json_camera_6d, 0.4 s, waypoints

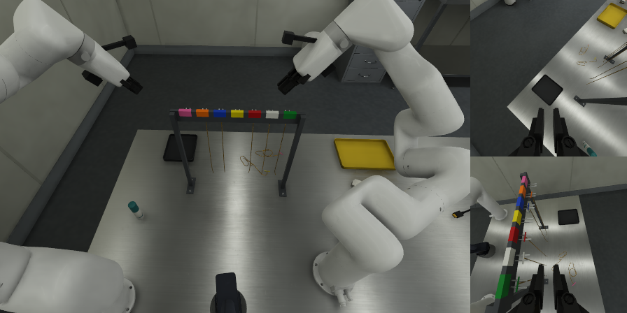R 149 -207 677, -65 54 53, 3 -68 73, 13. L -311 -217 719, 41 28 87, 62 61 -49, 13. Camera 802, 0 -63 -78
{"right": {"position": [0.149, -0.207, 0.677], "rotation": [-0.759, -0.496, -0.422, 0.034, -0.677, 0.735], "gripper": 0.013}, "left": {"position": [-0.311, -0.217, 0.719], "rotation": [0.667, -0.741, -0.078, 0.622, 0.611, -0.488], "gripper": 0.013}}

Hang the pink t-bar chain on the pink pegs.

{"right": {"position": [0.177, -0.194, 0.793], "rotation": [-0.744, -0.638, -0.200, 0.387, -0.654, 0.650], "gripper": 0.013}, "left": {"position": [-0.311, -0.217, 0.719], "rotation": [0.667, -0.741, -0.078, 0.622, 0.612, -0.489], "gripper": 0.013}}
